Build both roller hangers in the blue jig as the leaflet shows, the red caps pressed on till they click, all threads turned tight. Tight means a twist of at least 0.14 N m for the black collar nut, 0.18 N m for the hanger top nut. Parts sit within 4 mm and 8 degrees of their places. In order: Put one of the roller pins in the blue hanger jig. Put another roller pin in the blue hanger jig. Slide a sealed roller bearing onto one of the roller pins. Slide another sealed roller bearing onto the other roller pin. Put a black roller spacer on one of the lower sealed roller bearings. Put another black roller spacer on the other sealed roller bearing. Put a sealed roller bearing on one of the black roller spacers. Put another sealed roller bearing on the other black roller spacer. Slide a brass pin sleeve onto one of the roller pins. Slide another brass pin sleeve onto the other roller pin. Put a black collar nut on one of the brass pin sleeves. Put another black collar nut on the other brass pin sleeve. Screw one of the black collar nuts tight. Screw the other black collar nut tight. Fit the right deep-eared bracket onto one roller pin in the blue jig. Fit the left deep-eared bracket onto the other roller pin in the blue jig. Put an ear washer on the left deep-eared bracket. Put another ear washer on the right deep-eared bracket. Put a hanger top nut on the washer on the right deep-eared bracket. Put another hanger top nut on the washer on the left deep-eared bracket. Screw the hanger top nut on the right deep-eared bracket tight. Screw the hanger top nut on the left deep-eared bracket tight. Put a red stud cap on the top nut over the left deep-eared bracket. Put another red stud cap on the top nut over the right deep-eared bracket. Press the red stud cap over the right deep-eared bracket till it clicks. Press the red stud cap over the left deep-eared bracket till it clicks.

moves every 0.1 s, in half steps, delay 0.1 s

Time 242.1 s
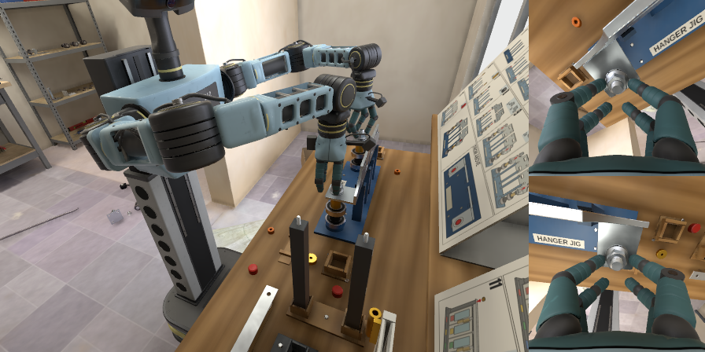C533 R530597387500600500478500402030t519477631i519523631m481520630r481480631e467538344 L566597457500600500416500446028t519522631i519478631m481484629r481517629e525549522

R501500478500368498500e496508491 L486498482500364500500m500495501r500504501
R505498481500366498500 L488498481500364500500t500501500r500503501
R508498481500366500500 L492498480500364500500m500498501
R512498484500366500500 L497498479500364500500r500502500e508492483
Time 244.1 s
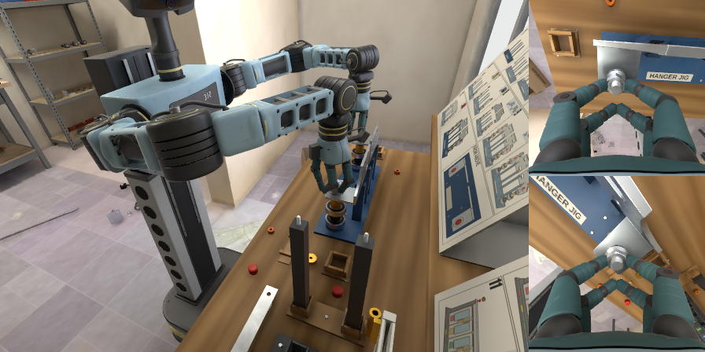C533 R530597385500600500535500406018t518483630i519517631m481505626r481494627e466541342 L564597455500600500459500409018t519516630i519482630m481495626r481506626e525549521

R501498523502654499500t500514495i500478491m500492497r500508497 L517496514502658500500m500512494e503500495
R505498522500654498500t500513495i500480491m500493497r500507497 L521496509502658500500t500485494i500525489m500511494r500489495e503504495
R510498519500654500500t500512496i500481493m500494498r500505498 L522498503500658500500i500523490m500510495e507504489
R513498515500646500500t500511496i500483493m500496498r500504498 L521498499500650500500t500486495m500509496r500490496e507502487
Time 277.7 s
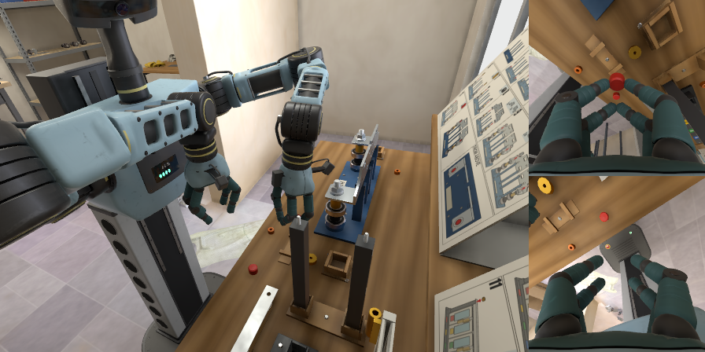C533 R465594366500600501415500447035t518475631i519526631m481525631r481475631e440526295 L503602368484599494530499405017t519516631i519484631m481493627r481506628e524542447

R544592477 L528466630502634500500
R542590479 L543464627504634501500e486504585
R536580479 L555462628504634501500e480500586
R529568482 L562460629504634501500
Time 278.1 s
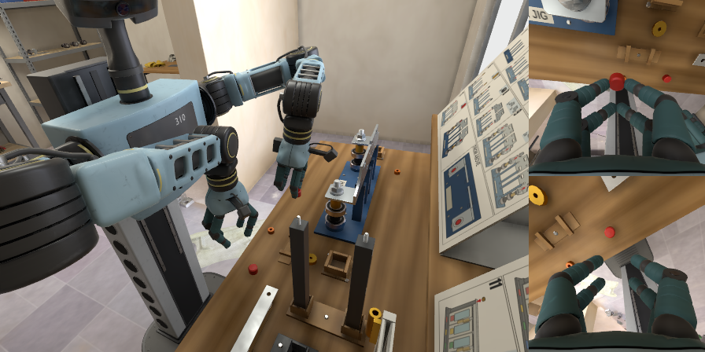C533 R473609362499600500416499446035t518475631i519526631m481525631r481475631e445533294 L507596389485599506457499410017t519516631i519484631m481493627r481506628e523544462

R519552488 L574460632502632500500
R514538493 L585460630502628500500
R507524497 L597462613504614499500
L602466591504596499500
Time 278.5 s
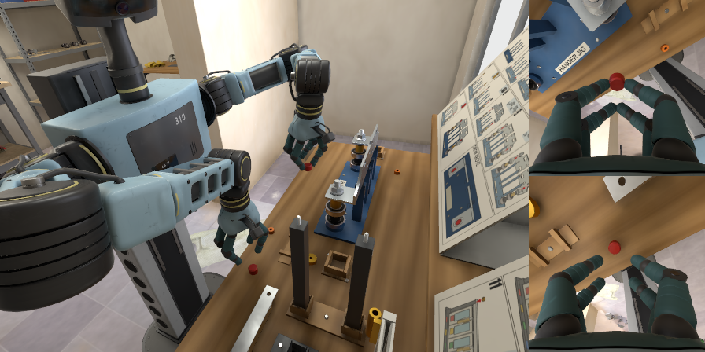C533 R477619360499600500416499446035t518475631i519526631m481525631r481475631e447538294 L519590410493599514407499462017t519516631i519484631m481493627r481506628e518545478

L590474562504570499500
L573482541504548499500
L544490523502528499500
hold
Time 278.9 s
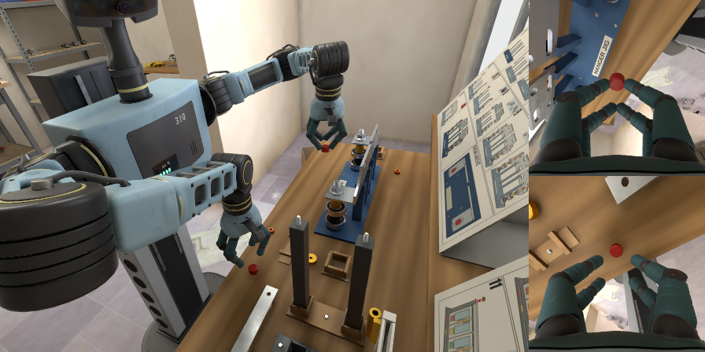C533 R478620360500600500416500446035t518475631i519526631m481525631r481475631e448539295 L534585422500599516400499506017t519516631i519484631m481493627r481506628e515547485

hold
L500498500
hold
hold
hold
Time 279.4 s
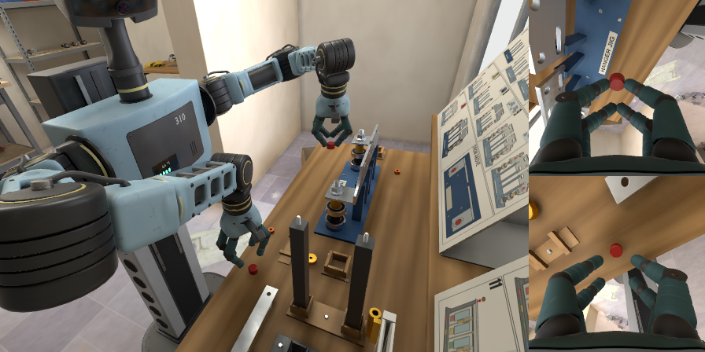C533 R478620360500600500416500446035t518475631i519526631m481525631r481475631e448539295 L537585423502599517401500512017t519516631i519484631m481493627r481506628e515547486

hold
L497498497
hold
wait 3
R498512500500498500500
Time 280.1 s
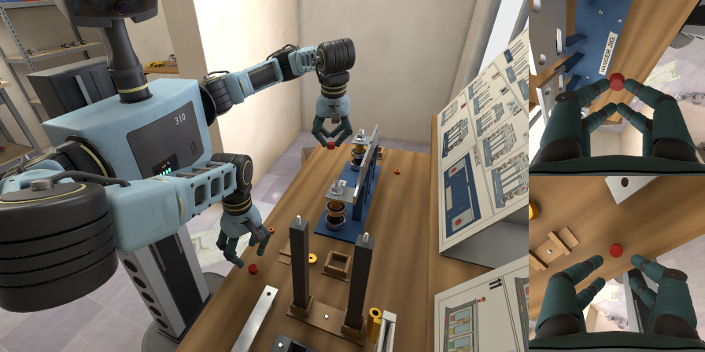C533 R478620360500600500416500446035t518475631i519526631m481525631r481475631e448539295 L537584423502599517401500512017t519516631i519484631m481493627r481506628e515547485

R498524500
R498536500 Lt500492498i500514494
R498540500e511516505
R498536500e511512507
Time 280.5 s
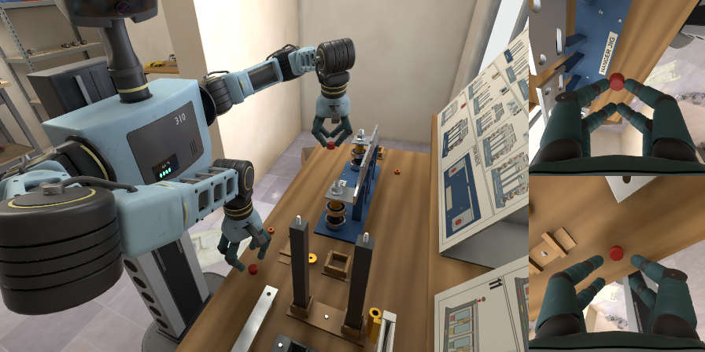C533 R478623360500600500416500445035t518475631i519526631m481525631r481475631e449540295 L537584423502599517401500512017t519516631i519484631m481493627r481506628e515547485

R498528500
R498516500
R498508500
hold
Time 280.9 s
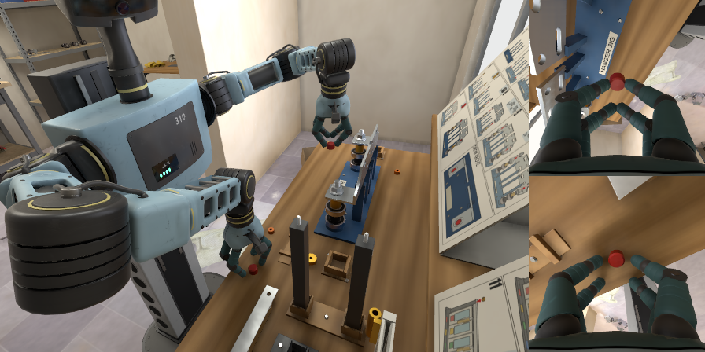C533 R478629360500600500416500445035t518475631i519526631m481525631r481475631e450542296 L537584423502599517401500512017t519517631i519484630m481493627r481506628e515547485

hold
hold
Rt500511500i500488500m500489500r500511500
Rt500502500i500496500m500496500r500503500
Rt500505499i500491498m500491498r500509498
